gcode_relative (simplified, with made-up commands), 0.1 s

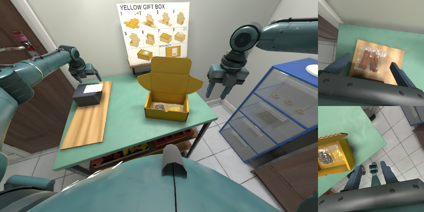R 463 -192 924, 0 0 -100, -3 -100 0, 50. L 651 509 826, 33 15 -93, 32 -95 -4, 106. Base. Head 6 47. Camera 109 8 1215, 68 7 -73, 10 -100 0

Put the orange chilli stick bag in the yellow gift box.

T2 G91 G1 X0.3 Y-0.2 Z-10.3 A0.1 B0.0 C-0.1 S105.8
